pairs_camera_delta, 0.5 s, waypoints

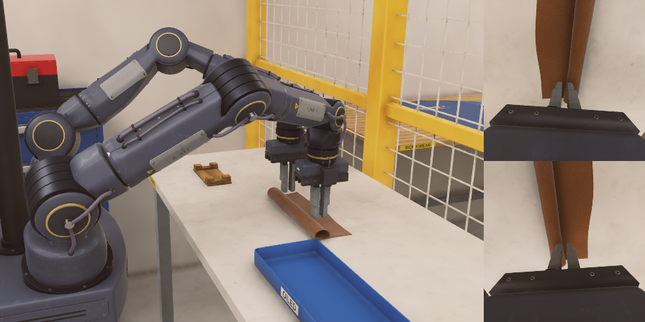R 173 113 1265, -1 95 30, 95 -9 31, 9. L 116 64 1421, -1 96 30, -95 9 -31, 9. Base. Camera 531, 0 -95 -30

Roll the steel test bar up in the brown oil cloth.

R: position x=-57 y=+1 z=-20 rotation rx=+0.1 ry=+0.1 rz=-0.4 grip=+1 | L: position x=-55 y=+0 z=-20 rotation rx=+0.2 ry=+0.1 rz=-0.4 grip=+1 | base forward=+0 left=+0 turn_left=+0.0
